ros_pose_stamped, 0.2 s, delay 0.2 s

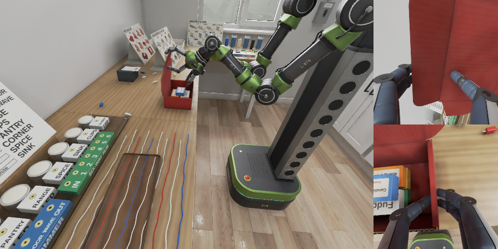R 638 -116 50, 50 0 -86, 0 -100 0, 3, tips 0 -13 144, 12 8 146, -12 8 146. L 731 18 234, 100 0 -8, -8 0 -100, 61, tips 0 38 145, 12 -39 146, -12 -39 147. Base. Camera 581 891 506, 4 -79 -62, -100 -8 4
right_pose: {position: {x: 0.6379, y: -0.1158, z: 0.0502}, orientation: {x: 0.966, y: -0.001, z: 0.260, w: 0.001}}
right_gripper: {position: 0.0035}
right_thumb: {thumb_x: 0.0000, thumb_y: -0.0127, thumb_z: 0.1439}
right_index: {index_x: 0.0115, index_y: 0.0080, index_z: 0.1460}
right_middle: {middle_x: -0.0115, middle_y: 0.0079, middle_z: 0.1459}
left_pose: {position: {x: 0.7307, y: 0.0177, z: 0.2335}, orientation: {x: -0.521, y: 0.518, z: -0.480, w: 0.480}}
left_gripper: {position: 0.0606}
left_thumb: {thumb_x: 0.0000, thumb_y: 0.0384, thumb_z: 0.1449}
left_index: {index_x: 0.0115, index_y: -0.0393, index_z: 0.1464}
left_middle: {middle_x: -0.0115, middle_y: -0.0393, middle_z: 0.1468}
base: {forward: 0.0000, left: 0.0000, turn_left: 0.000}

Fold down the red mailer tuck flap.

right_pose: {position: {x: 0.6380, y: -0.1162, z: 0.0510}, orientation: {x: 0.966, y: 0.000, z: 0.260, w: 0.001}}
right_gripper: {position: 0.0000}
right_thumb: {thumb_x: 0.0000, thumb_y: 0.0163, thumb_z: 0.1269}
right_index: {index_x: 0.0115, index_y: -0.0143, index_z: 0.1331}
right_middle: {middle_x: -0.0115, middle_y: -0.0150, middle_z: 0.1329}
left_pose: {position: {x: 0.7103, y: 0.0180, z: 0.2086}, orientation: {x: -0.428, y: 0.425, z: -0.564, w: 0.564}}
left_gripper: {position: 0.0600}
left_thumb: {thumb_x: 0.0000, thumb_y: 0.0402, thumb_z: 0.1458}
left_index: {index_x: 0.0115, index_y: -0.0380, index_z: 0.1463}
left_middle: {middle_x: -0.0115, middle_y: -0.0374, middle_z: 0.1466}
base: {forward: 0.0001, left: 0.0000, turn_left: 0.000}
